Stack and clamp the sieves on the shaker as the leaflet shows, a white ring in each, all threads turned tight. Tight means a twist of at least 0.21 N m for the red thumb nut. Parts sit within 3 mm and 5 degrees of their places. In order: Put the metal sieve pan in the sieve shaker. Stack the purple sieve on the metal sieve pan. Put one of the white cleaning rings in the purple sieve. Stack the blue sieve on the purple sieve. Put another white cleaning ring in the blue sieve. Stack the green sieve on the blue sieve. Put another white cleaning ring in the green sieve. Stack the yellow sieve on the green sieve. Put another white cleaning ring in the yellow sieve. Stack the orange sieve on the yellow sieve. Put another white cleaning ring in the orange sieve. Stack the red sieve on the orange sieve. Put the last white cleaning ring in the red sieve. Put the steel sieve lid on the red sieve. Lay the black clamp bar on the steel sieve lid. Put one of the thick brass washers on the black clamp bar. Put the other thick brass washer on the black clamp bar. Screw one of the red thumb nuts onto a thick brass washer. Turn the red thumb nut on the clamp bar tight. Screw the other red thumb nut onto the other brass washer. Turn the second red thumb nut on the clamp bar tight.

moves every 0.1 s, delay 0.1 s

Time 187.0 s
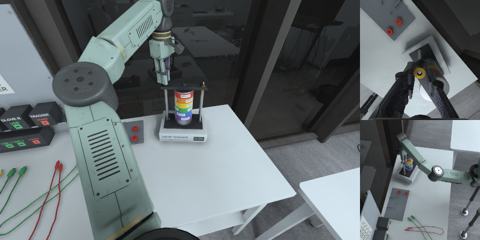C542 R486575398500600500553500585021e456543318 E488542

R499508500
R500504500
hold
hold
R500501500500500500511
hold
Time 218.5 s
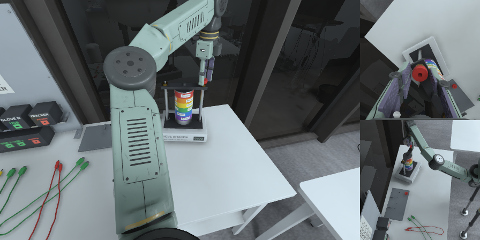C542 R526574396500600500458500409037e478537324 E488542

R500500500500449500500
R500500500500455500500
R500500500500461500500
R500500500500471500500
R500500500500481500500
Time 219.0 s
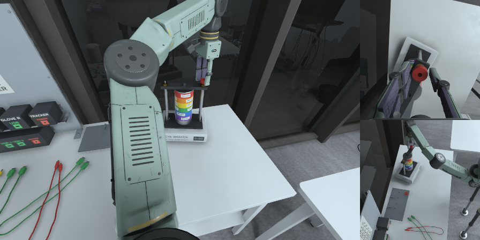C542 R526574396500600500545500411037e479534322 E488542

R500500500500490500500
R500500500500496500500
hold
hold
R500500500500500500486
hold
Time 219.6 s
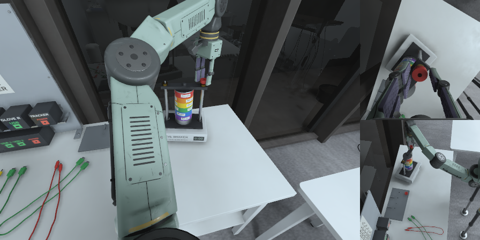C542 R526574396500600500561500421037e479533322 E488542

hold
hold
hold
hold
R500500500500512500494
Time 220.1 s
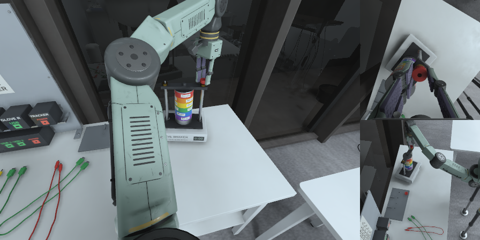C542 R527574396500600500561500421028e479533322 E488542

R499500500500534500500
R499500500500550500500
R499500500500553500500
R499500500500555500500
R499500500500555500500
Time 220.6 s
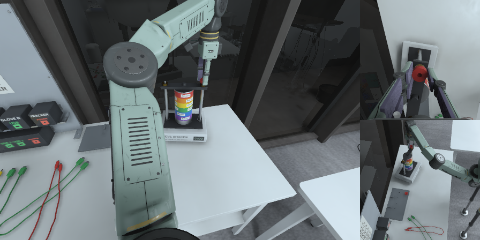C542 R526574396500600500501500400027e478536323 E488542

R500500501500555500500
R500500501500554500500
R500500501500553500500
R500500501500553500500
R500500501500554500500
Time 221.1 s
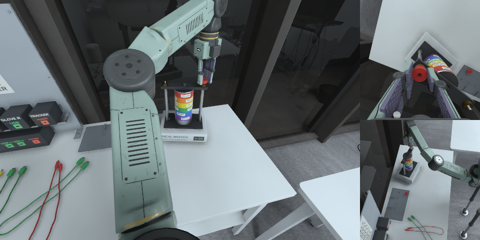C542 R526574396500600500414500449027e477539325 E488542

R500500501500554500500
R500500501500554500500
R500500501500555500500
R501500501500555500500
R501500501500554500500
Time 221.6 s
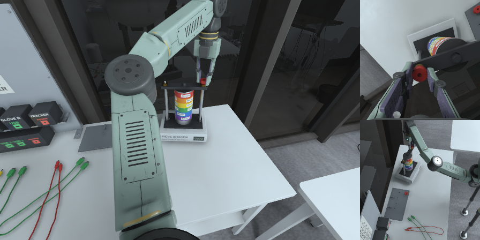C542 R526574396500600500412500547027e477542326 E488542

R501500501500555500500
R501500500500554500500
R501500500500554500500
R501500500500554500500
R501500500500554500500
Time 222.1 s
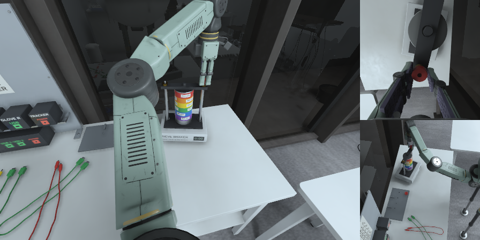C542 R526574396500600500496500600027e477545327 E488542

R501500500500554500500
R501500500500554500500
R501500500500554500500
R500500500500553500500
R500500499500553500500
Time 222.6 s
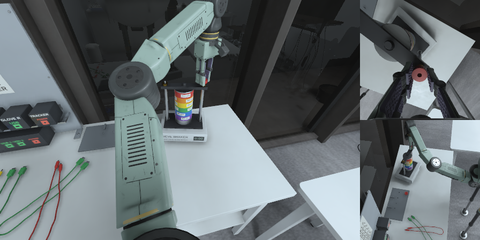C542 R526574396500600500584500554027e477547328 E488542

R500500499500553500500
R500500499500553500500
R500500500500542500500
R500500500500521500500
hold
